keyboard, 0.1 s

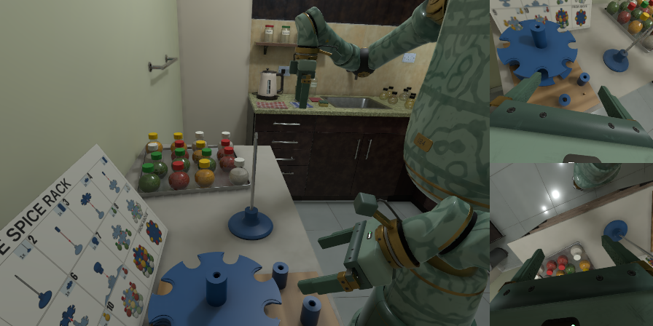R 182 187 879, 0 100 0, -7 0 -100, 110. L 141 358 371, -68 64 36, 48 1 88, 110. Base. Camera 510, 2 42 91, 100 -4 0

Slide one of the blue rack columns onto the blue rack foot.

L> f7
